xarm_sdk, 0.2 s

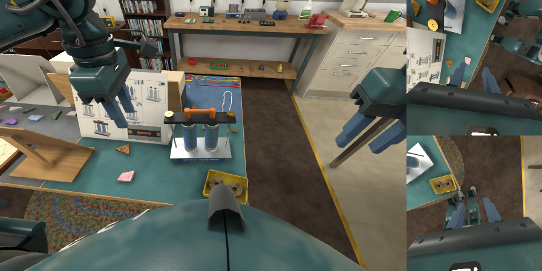R 310 -250 1157, 0 -1 -100, -15 -99 1, 44. L 354 206 1142, 0 0 -100, -99 -11 -1, 40. Base. Head 6 49. Camera 107 8 1376, 66 7 -75, 10 -99 0
right.set_servo_cartesian([309.9, -249.8, 1157.3, 179.3, -0.4, -8.6])
right.set_gripper_position(338)
left.set_servo_cartesian([354.0, 206.0, 1141.7, -179.7, 0.2, -83.8])
left.set_gripper_position(307)
base.move(0.0, 0.0, 0.0)
head.move(5.8, 48.8)

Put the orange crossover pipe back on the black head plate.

right.set_servo_cartesian([310.0, -249.7, 1157.4, 179.2, -0.4, -8.6])
left.set_servo_cartesian([321.8, 236.9, 1146.7, -180.3, 0.2, -83.8])
base.move(-0.1, -0.1, 0.0)
